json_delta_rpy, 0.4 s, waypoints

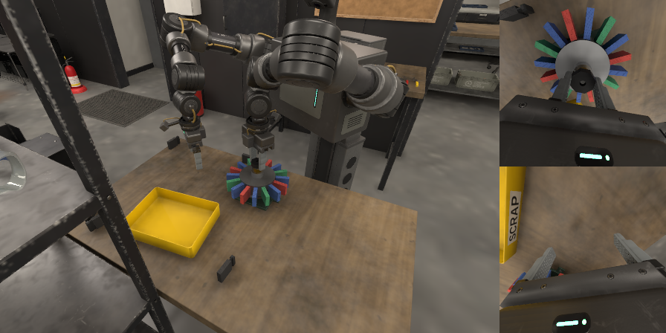R 501 -120 93, -1 0 -100, -22 -98 0, 110. L 369 82 134, 0 1 -100, 1 100 1, 40. Base. Camera 768 651 641, -43 -67 -60, -83 55 -1

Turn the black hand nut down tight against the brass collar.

{"right": {"position": {"x": -0.3, "y": 0.1, "z": 0.2}}, "left": {"position": {"x": -0.9, "y": 0.1, "z": 0.0}, "rotation": {"roll": 0.0, "pitch": 0.0, "yaw": -15.2}, "grip": 0.47}}
